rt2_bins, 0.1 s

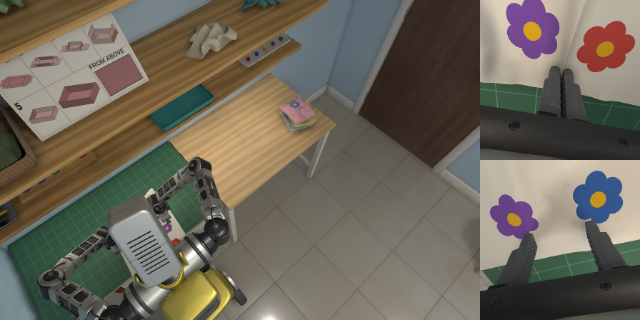R 409 -125 787, 0 0 -100, 99 -11 0, 58. L 441 127 774, 0 0 -100, -99 11 0, 2. Base. Camera -280 -73 2303, 38 -32 -86, -68 -73 -3

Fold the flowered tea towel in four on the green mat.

0 128 128 128 128 128 128 122 128 128 128 128 128 128 253 128 128 128
